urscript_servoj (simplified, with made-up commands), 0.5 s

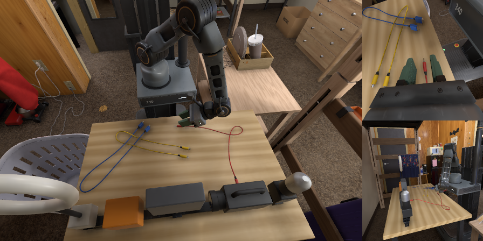R joints -39 42 116 -34 77 -15, 336 92 58, -17 -84 -52, -98 20 1, 34. Torso joints 419. Base. Camera 785 2 667, -59 11 -80, 18 98 0
servoj([-0.6783, 0.7268, 2.0217, -0.5903, 1.3406, -0.2614])
rq_move(164)
set_torso([0.419])
set_base([0.000, 0.000, 0.0000])

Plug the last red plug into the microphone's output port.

servoj([-0.6772, 0.8081, 1.9989, -0.6133, 1.2985, -0.2312])
rq_move(194)
set_base([0.000, 0.000, -0.0006])
